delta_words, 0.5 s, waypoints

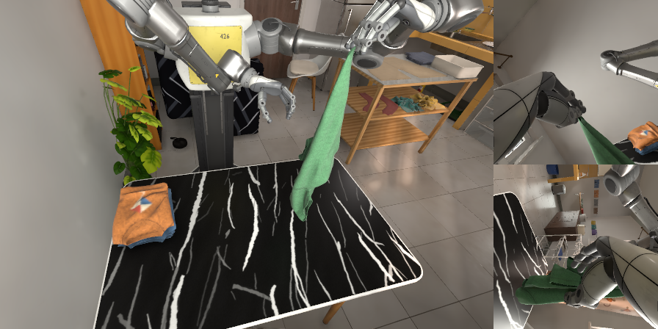R 123 395 675, 28 63 -73, 96 -18 22, 50, tips 13 18 134, 25 84 136, 7 84 136, -12 84 131. L 244 139 545, -67 71 -22, 67 70 23, 0, tips 20 -55 130, 28 -57 137, 6 -45 132, -11 -51 132. Base. Camera 1461, 3 67 74, 100 -4 0

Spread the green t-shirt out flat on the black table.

R right 76 up 7 away 8 tipnear 8 tipleft 5 open 1t500500500i500500500r500500500 L right 0 open 1t504469480i489530484m499507496r500500500 B500500500
